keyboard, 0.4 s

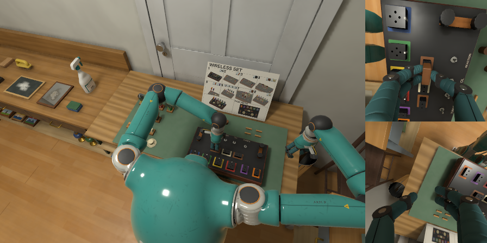R 447 901 415, 0 100 0, -99 0 -11, 34, tips 0 -26 145, 12 25 146, -12 25 147. L 95 998 521, 0 100 0, 31 0 95, 11, tips 0 15 145, 12 -13 147, -12 -14 146. Base. Camera 1118, -7 82 56, 100 8 0

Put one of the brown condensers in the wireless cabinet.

L> f5 x11 thumb 0 -5 -2 index 0 3 -1 middle 0 3 -2
